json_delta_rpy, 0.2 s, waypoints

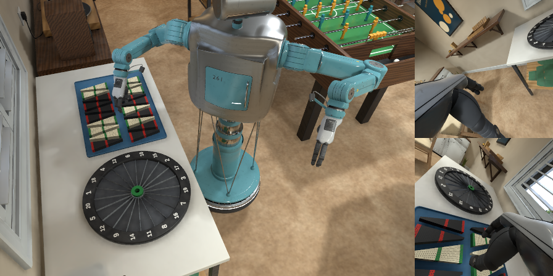R 255 -452 128, 0 0 -100, 100 9 0, 30, tips 15 15 125, 15 78 126, 6 43 74. L 353 399 271, 0 0 -100, -100 0 0, 96, tips 15 12 123, 21 -106 124, 4 -106 125. Base. Camera 1184 243 1149, -64 -20 -74, -32 95 3

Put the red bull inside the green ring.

{"right": {"position": {"x": -114.3, "y": -74.3, "z": -11.1}, "rotation": {"roll": -0.2, "pitch": 0.5, "yaw": -0.4}, "grip": 0.31, "thumb": {"thumb_x": -0.7, "thumb_y": -0.4, "thumb_z": 0.0}, "index": {"index_x": 0.0, "index_y": -0.2, "index_z": 0.0}, "middle": {"middle_x": 0.0, "middle_y": 0.0, "middle_z": 0.1}}, "left": {"position": {"x": -0.5, "y": -0.1, "z": -0.2}, "rotation": {"roll": 0.1, "pitch": 0.0, "yaw": 0.0}}}
